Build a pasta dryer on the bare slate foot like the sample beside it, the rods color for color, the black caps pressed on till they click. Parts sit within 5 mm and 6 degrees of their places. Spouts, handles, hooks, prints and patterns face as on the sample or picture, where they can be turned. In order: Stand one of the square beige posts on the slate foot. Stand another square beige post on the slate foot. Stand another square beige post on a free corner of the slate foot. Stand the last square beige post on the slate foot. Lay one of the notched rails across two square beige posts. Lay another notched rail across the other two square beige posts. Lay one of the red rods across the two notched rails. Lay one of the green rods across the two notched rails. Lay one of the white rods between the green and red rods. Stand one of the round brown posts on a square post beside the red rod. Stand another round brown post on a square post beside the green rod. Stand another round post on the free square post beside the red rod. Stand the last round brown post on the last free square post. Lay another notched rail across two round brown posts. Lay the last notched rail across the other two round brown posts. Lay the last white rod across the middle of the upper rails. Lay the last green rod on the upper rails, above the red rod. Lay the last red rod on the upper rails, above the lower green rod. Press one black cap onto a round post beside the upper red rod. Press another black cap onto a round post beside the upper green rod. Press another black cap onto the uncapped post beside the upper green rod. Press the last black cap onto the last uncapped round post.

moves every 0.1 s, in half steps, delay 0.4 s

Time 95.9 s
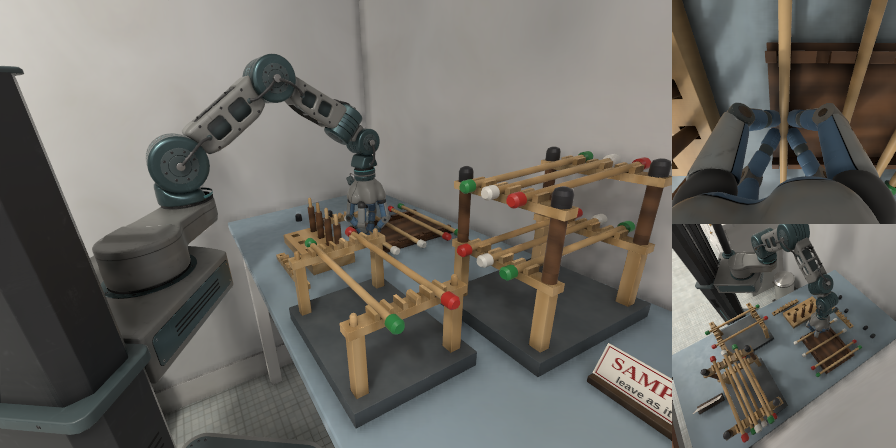C521 R516599482500600500593500463015t500483656i517500656m500517656r483500656e464492453

R495414442
R495426424
R493440412
R493452404
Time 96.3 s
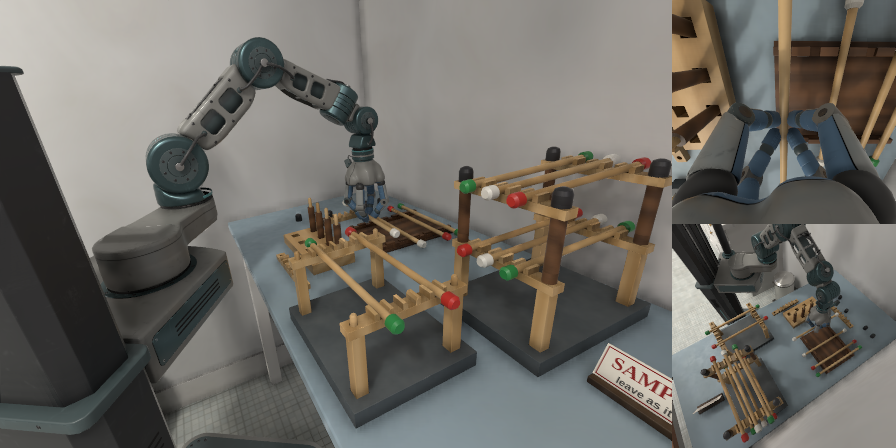C521 R516581478501600500593499464015t500483655i517500656m500517656r483500656e459483448

R492462400498498502500
R492470396
R494476394e477482462
R494478394e481488466
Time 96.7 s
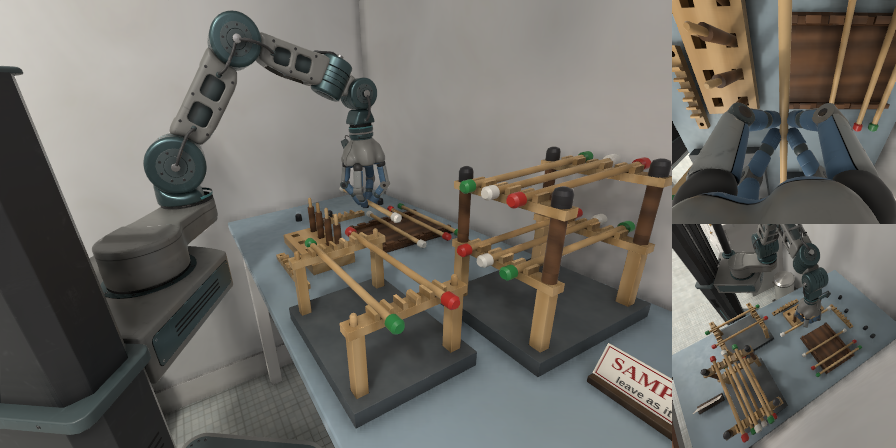C521 R514568460501600501593499464015t500483655i517500656m500517656r483500656e451473438

R492482394
R492486394
R494488392500498500500
R492488392
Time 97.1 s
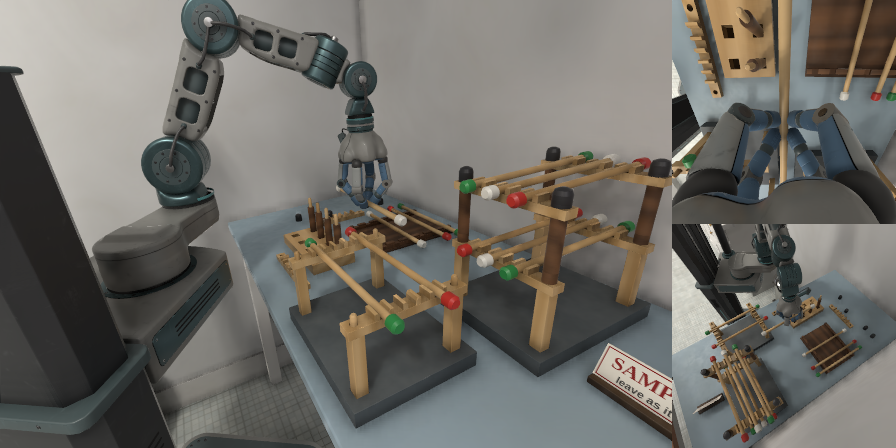C521 R512562437500600500593500465015t500483655i517500656m500517656r483500656e446469429

R492492394
R492494394
R492498394498500502500
R494500396
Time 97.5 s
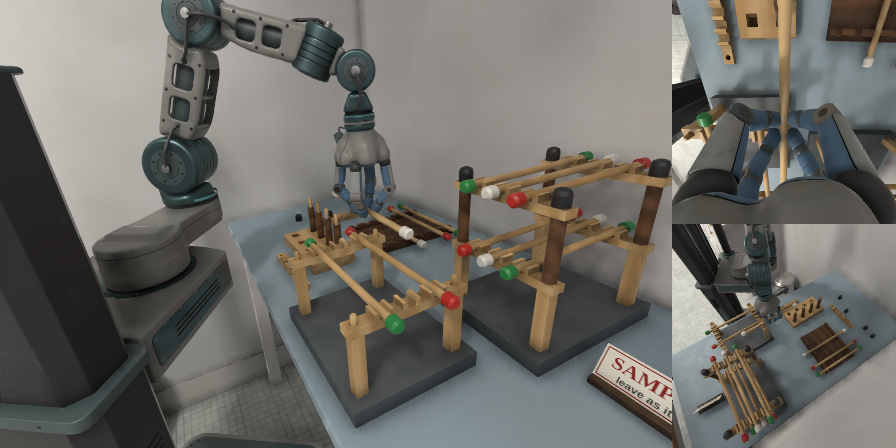C521 R510559414501600501594500466015t500483655i517500656m500517656r483500656e444466422

R493506404
R493512418
R495520440
R497524460
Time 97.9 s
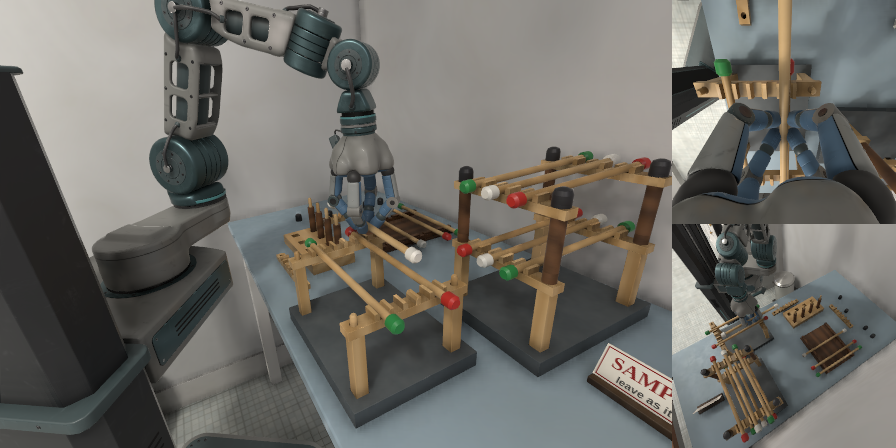C521 R509559391500600500594500466015t500483655i517500656m500517656r483500656e447466415

R498522480
R500514494
R500506500
R500502500500498500500t500518490
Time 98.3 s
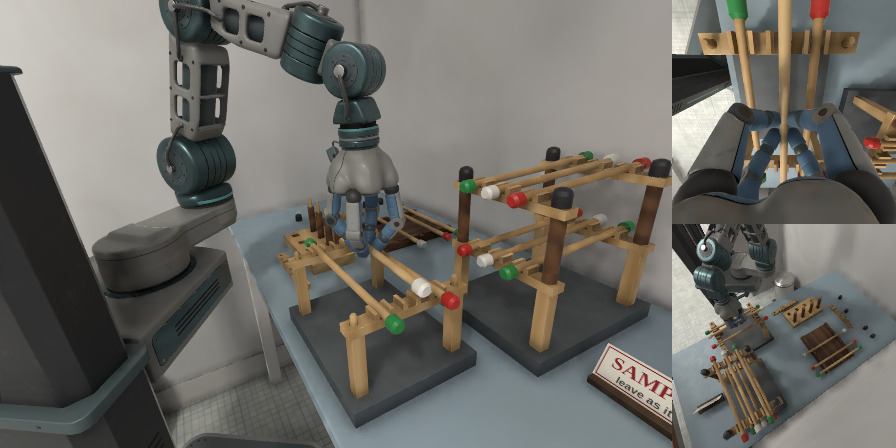C521 R507562377500600500594500466015t500483655i517500656m500517656r483500656e451467409

hold
hold
R500504502
R498510502500498500500
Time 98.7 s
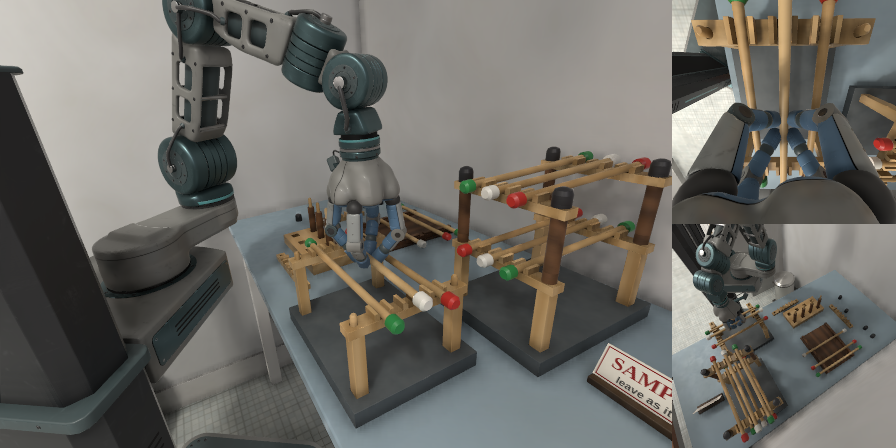C521 R507565376500600500594500466015t500483655i517500656m500517656r483500656e452467409

R498516500
R500518500
R500518502
R500514502
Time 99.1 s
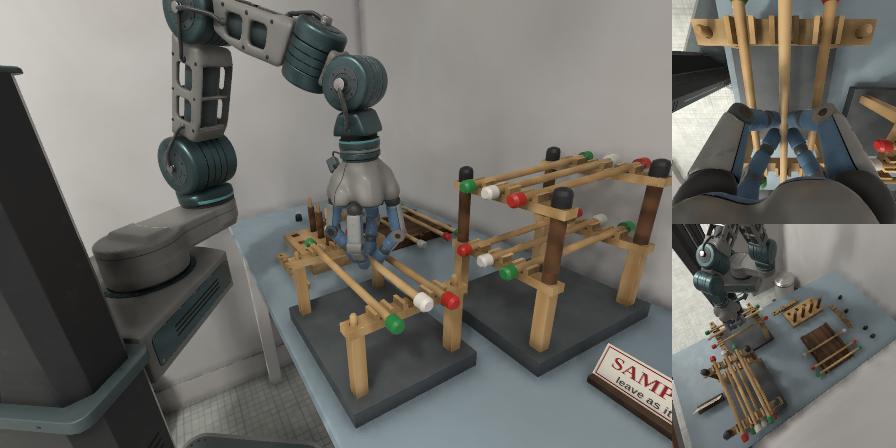C521 R507566376500600500594500467015t500483655i517500656m500517656r483500656e452468408

R500506500
hold
hold
R500502500t500509495i484500491m500484491r516500491
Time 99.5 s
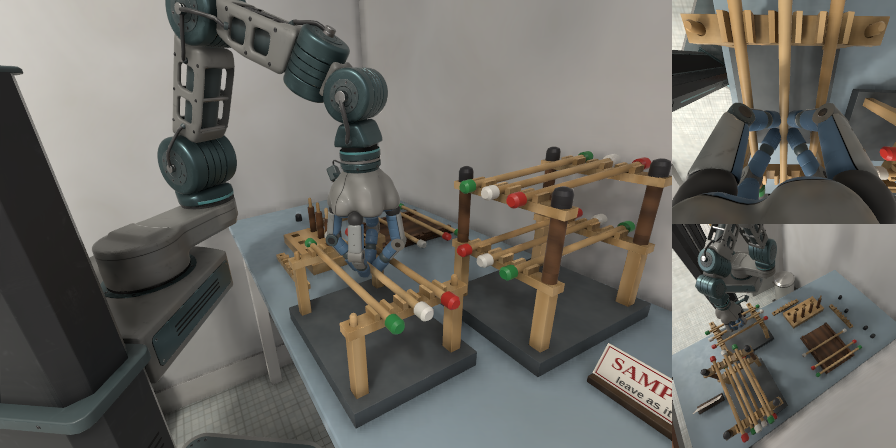C521 R507569376500600500595500467015t500483655i517500656m500517656r483500656e453468408

R500504500t500501500i501500500m500501500r501500500
R500502500t500498500i502500500m500502500r498500500
R500498500t500496500i504500500m500504500r496500500
R500490500t500491500i508500500m500509500r491500500
R500476500t500489501i510500500m500510500r490500500
R500462502t500492501
R498454508t500497501i504500501m500504501r496500501
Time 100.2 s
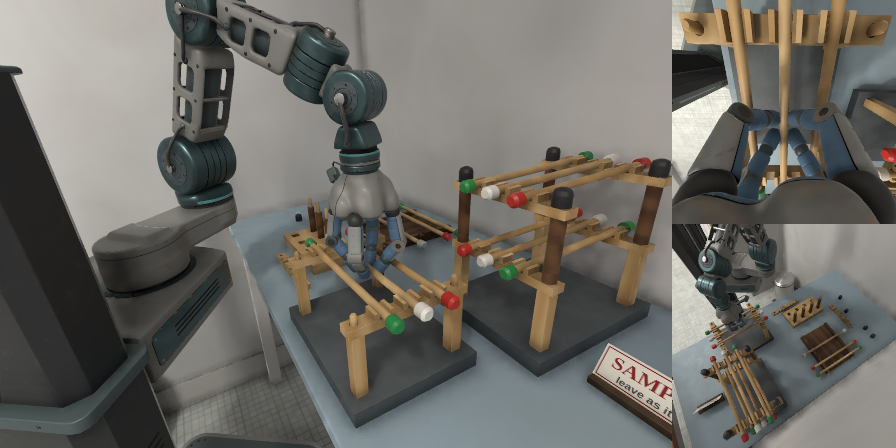C521 R507569376500600500594500467019t500481656i520500657m500519657r481500657e453468408

R496456528r499500501
R491466554500502500500
R487480580
R483492598500504500500
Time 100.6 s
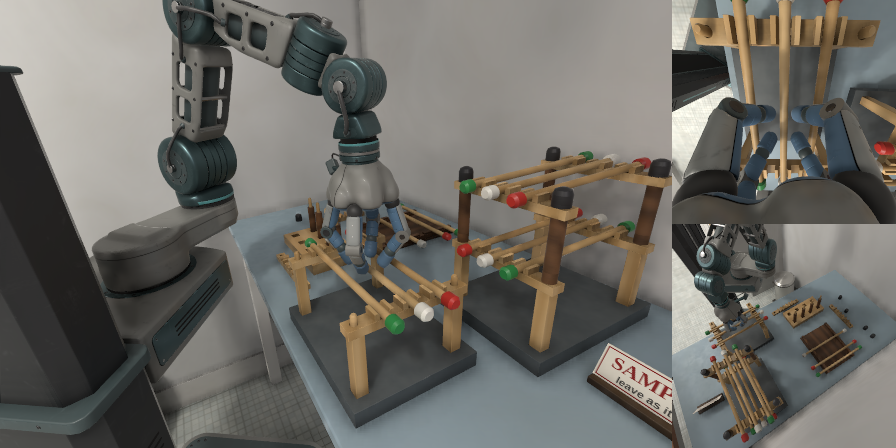C521 R507563376500600500595500467039t500471657i529500657m500529657r471500657e450467410

R482502606
R482508608500504500500
R482510608
R482512608502504500500
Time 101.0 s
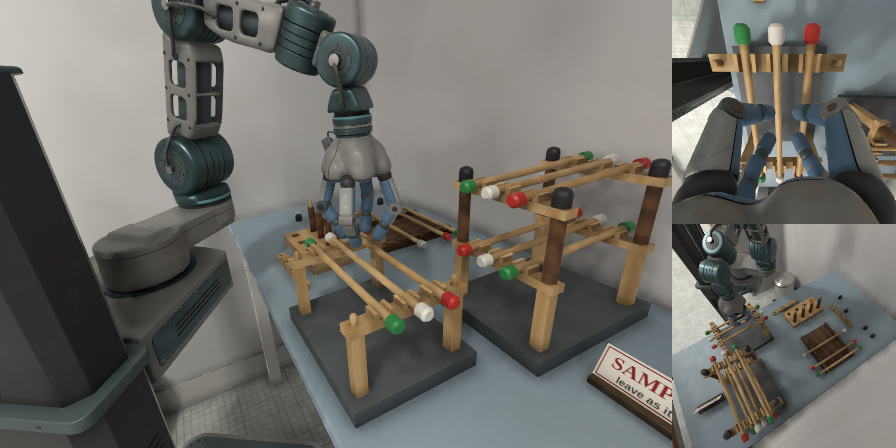C521 R505557390500600500594500466040t500471657i529500658m500529658r471500658e442465417

R480514608502504500500
R482516606502504500500
R482518606
R482518604500502500500
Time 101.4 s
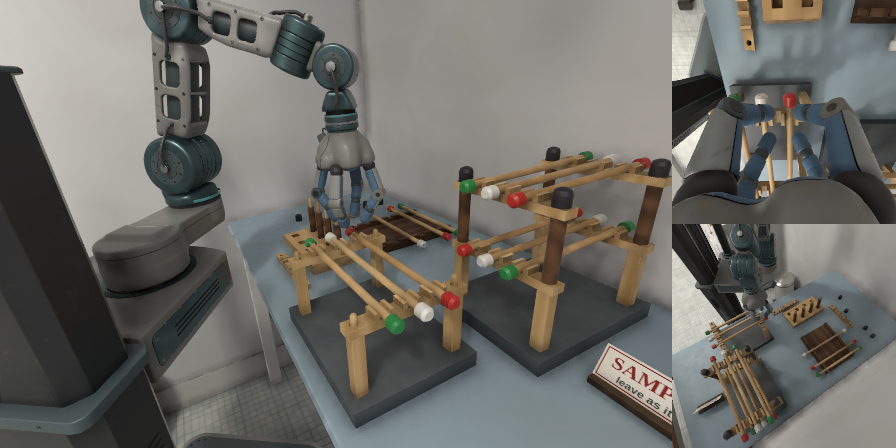C521 R501559413500600499593500463040t500471657i529500658m500529658r471500658e435464424

R485518596500504500500
R487520582
R489522562502502500500e502514522
R493522544
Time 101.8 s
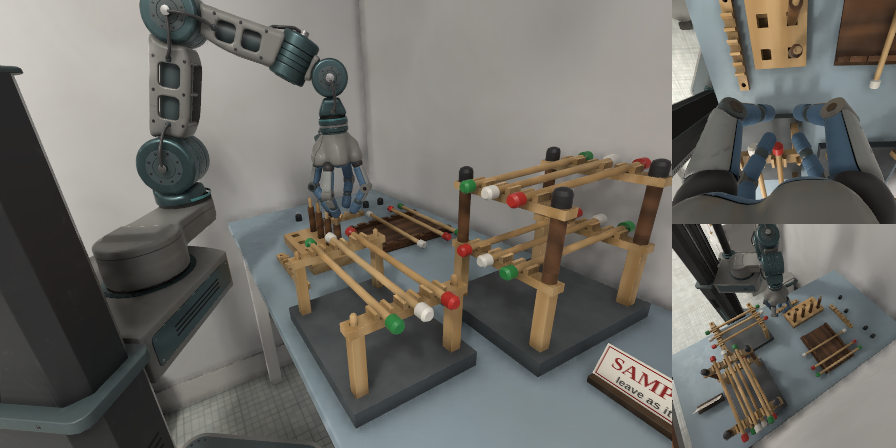C521 R497562436500600500592500461040t500471657i529500658m500529658r471500658e433465429

R496520522
R500514508
hold
hold
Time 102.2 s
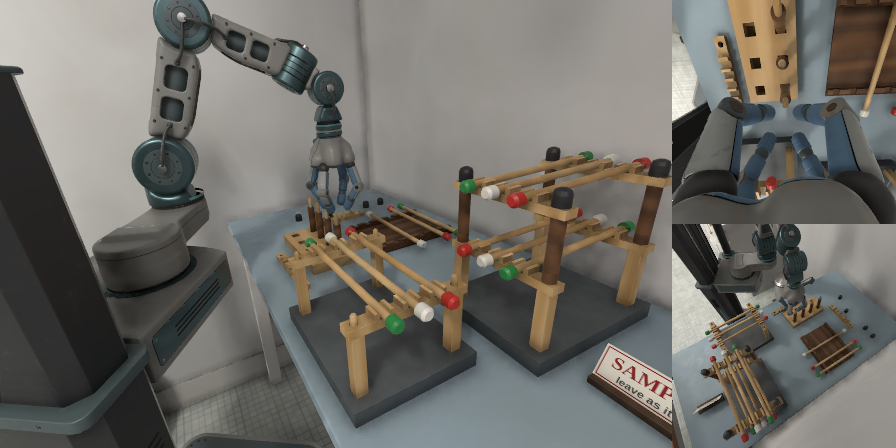C521 R495567452500600500591500459040t500471657i529500658m500529658r471500658e434468434

R500500498
hold
hold
hold
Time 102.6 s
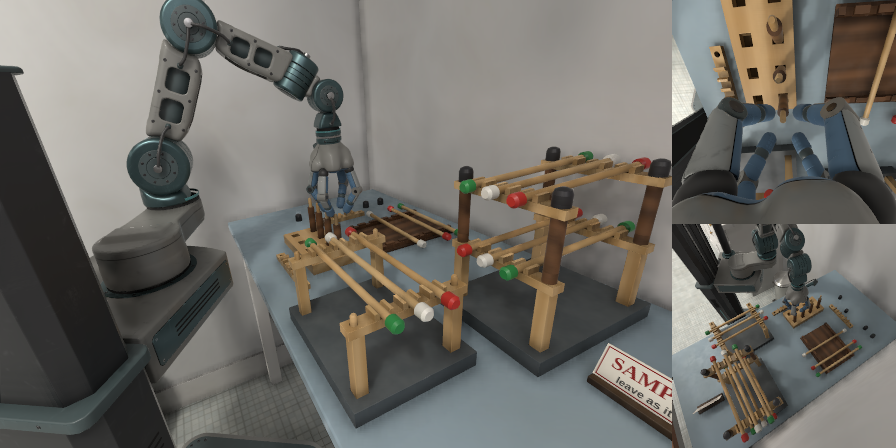C521 R494569454500600500591500459040t500471657i529500658m500529658r471500658e435468435

R500518498t500504500i495500500m500494500r505500500
R500538498
R500552498t500504500i495500500r505500500
R500554498t500504500i494500500m500494500r505500500
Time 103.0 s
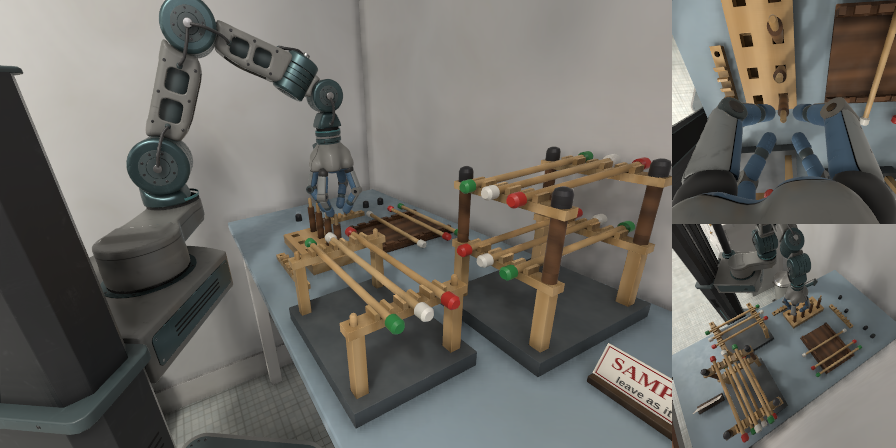C521 R494569454500600500591500459040t500471657i529500658m500529658r471500658e435468435

R498540498t500504500i495500500m500494500r505500500
R498524500t500504500i494500500m500494500r505500500
R500512500t500504500i494500500m500494500r505500500
Rt500504500i494500500m500494500r505500500
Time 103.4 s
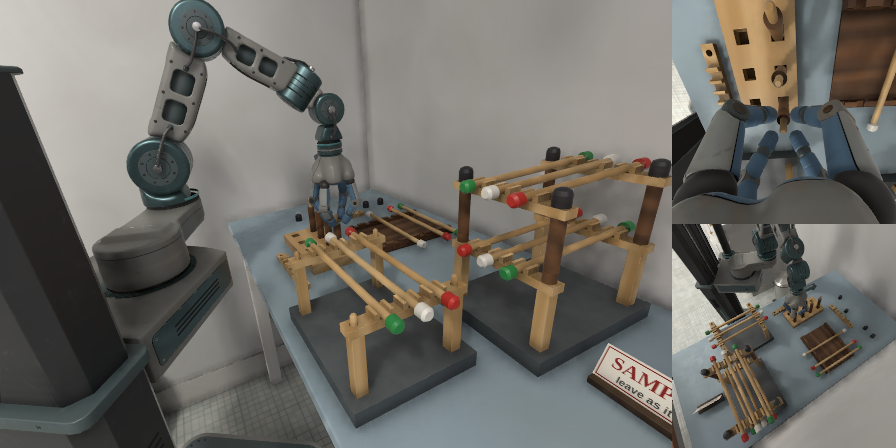C521 R494579454500600500591500459029t500476657i524500658m500523658r476500658e440471436

R500498500t500504500i494500500m500494500r505500500
R500492500t500501500i498500499m500498499r502500499
R500486500t500508496i485500492m500486492r514500492
R500474500t500516491i474500483m500474483r526500484
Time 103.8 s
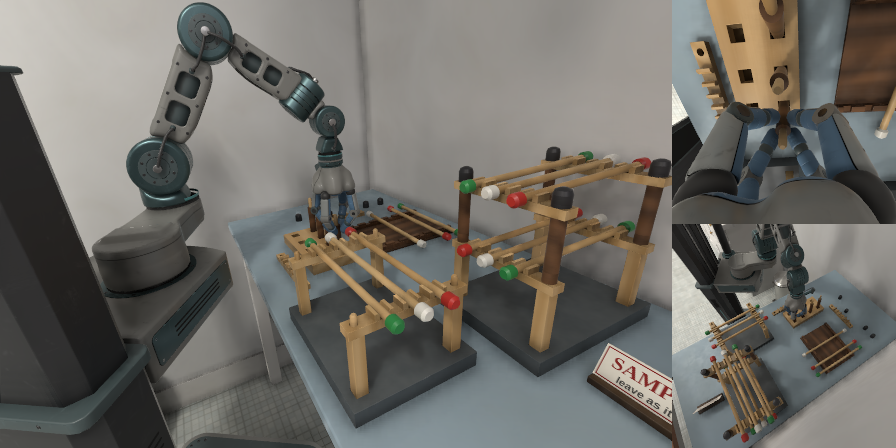C521 R494583454500600500591500459018t500480657i518500658m500517658r481500658e441472437

R500454498t500521486i467500476m500467476r533500477
R504438492t500520487i468500477m500468477r532500478
R512430474t500520488i468500478
R523428452t500519489m500469478
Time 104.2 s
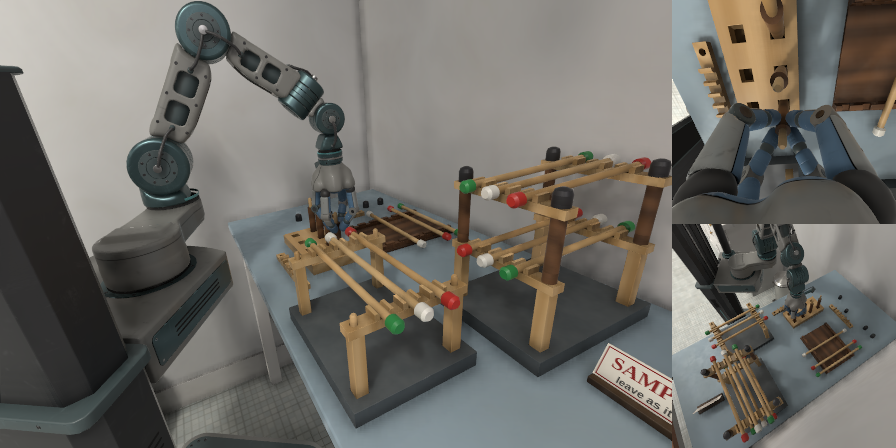C521 R494580454500600500591500459014t500482657i516500658m500515657r483500657e440470436

R531432434
R535438425
R537442419
R539444417
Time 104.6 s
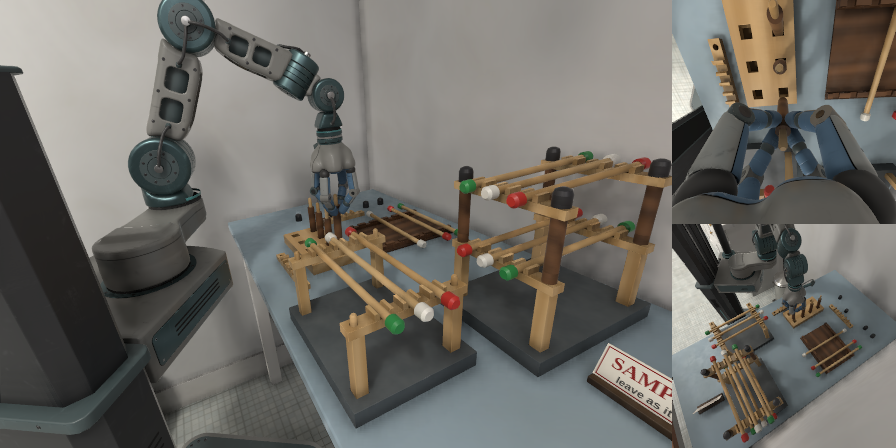C521 R497565448500600500591500459013t500483656i515500657m500514657r484500657e434467432

R539448417
R539452419
R535460427
R529470436
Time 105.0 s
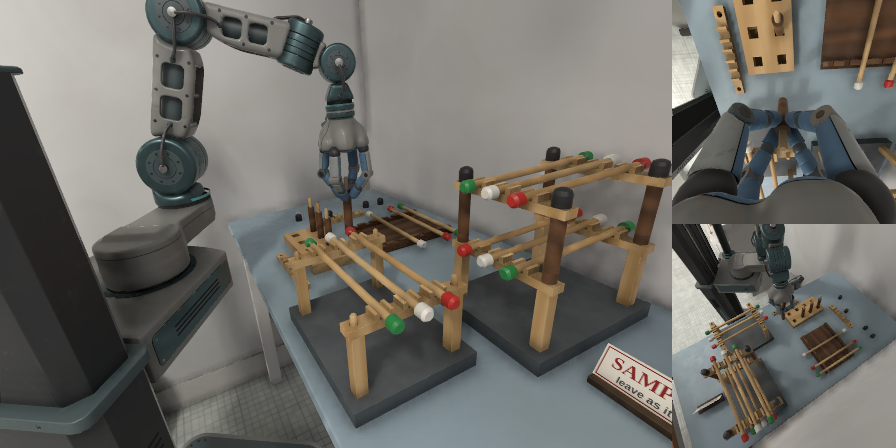C521 R505552431500600500591500459013t500483656i515500657m500514657r484500657e436465427

R523482452
R517490464
R510498480
R504504492
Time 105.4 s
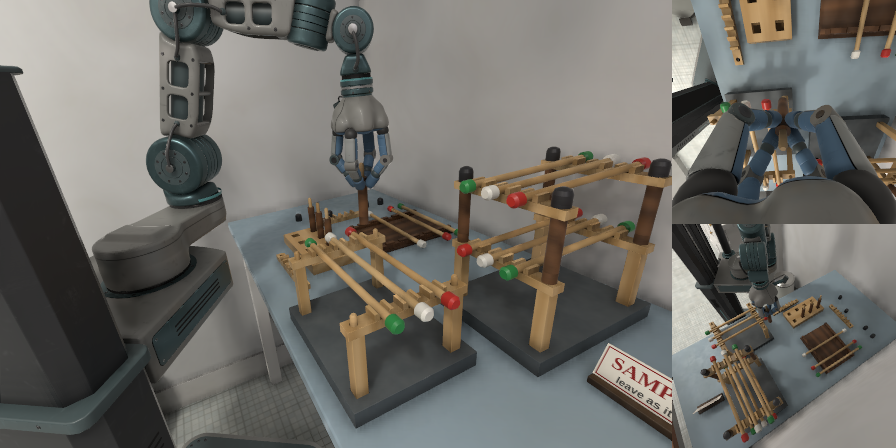C521 R512543415500600500591500459013t500483656i515500657m500514657r484500657e441465422

hold
R500502500
hold
hold
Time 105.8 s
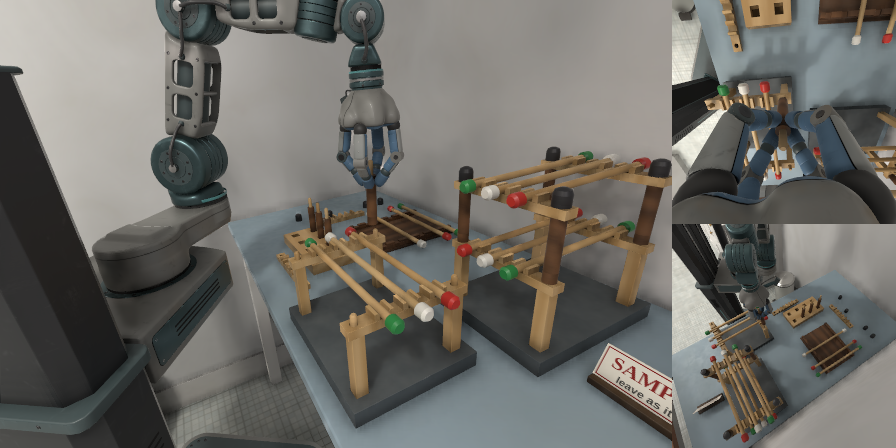C521 R514542410500600500591500459013t500483656i515500657m500514657r484500657e444465421

R502504500498500498500
R504510500496500496500
R504516500
R500518500
R500520500
